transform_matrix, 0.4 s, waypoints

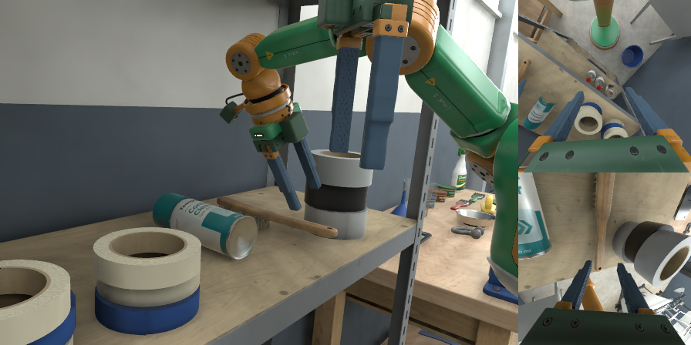R 304 -317 94, -45 -20 -87, -64 -61 47, 48. L 329 -33 204, 0 0 -100, 0 100 0, 80. Camera 453 325 245, -11 -98 -19, -99 10 7
right matrix: 0.621 -0.638 -0.455 0.304 -0.770 -0.606 -0.201 -0.317 -0.147 0.475 -0.868 0.094; gripper: 0.048
left matrix: -1.000 0.000 -0.001 0.329 0.000 1.000 0.001 -0.033 0.001 0.001 -1.000 0.204; gripper: 0.080

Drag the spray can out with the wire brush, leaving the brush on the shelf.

right matrix: 0.631 -0.643 -0.434 0.301 -0.767 -0.601 -0.224 -0.324 -0.117 0.474 -0.873 0.074
left matrix: -1.000 0.000 0.000 0.329 0.000 1.000 0.000 -0.033 0.000 0.000 -1.000 0.204
